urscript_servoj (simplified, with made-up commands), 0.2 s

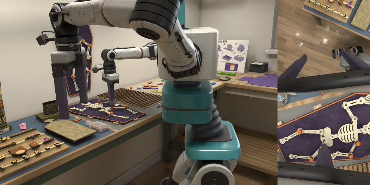R joints 72 55 -75 107 80 -93 13, 441 -264 45, 0 0 -100, 62 -79 0, 0. L joints -13 117 27 114 119 -90 34, 360 362 237, 0 0 -100, 0 -100 0, 128. Torso joints 323. Base. Camera 31 1057 478, 19 -95 -27, -98 -18 -4
right: servoj([1.2512, 0.9555, -1.3068, 1.8678, 1.3979, -1.6261, 0.2187])
right: rq_move(255)
left: servoj([-0.2286, 2.0367, 0.4732, 1.9951, 2.0700, -1.5679, 0.5891])
left: rq_move(0)
set_torso([0.323])
set_base([0.000, 0.000, 0.0000])

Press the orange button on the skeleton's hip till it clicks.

right: servoj([1.2468, 0.9543, -1.3090, 1.8648, 1.3937, -1.6213, 0.2169])
left: servoj([-0.2307, 2.0385, 0.4739, 1.9938, 2.0706, -1.5668, 0.5888])
set_base([0.000, 0.000, -0.0003])
